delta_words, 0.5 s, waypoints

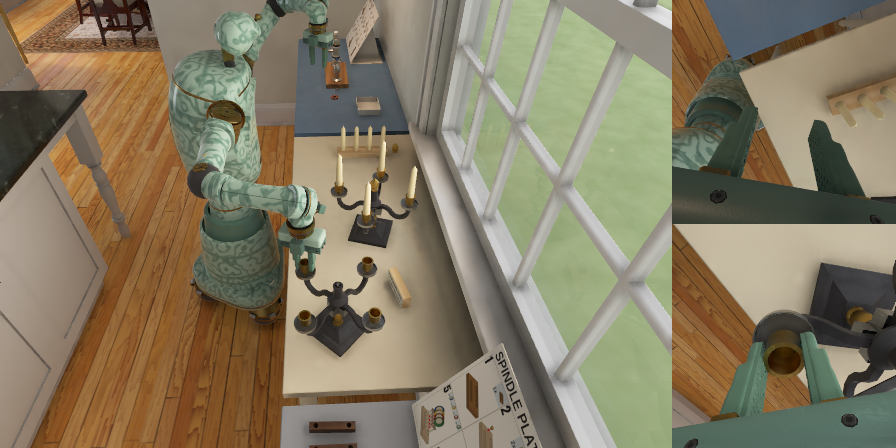R -80 847 765, 3 100 -2, 95 -3 -31, 28. L -67 686 1698, 0 100 0, 86 0 -51, 44. Base. Camera 1023, 0 68 74, 100 0 0

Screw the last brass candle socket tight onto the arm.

R away 1 tipaway 2 cw 62 tipright 2 close 28 L right 0 B500500500
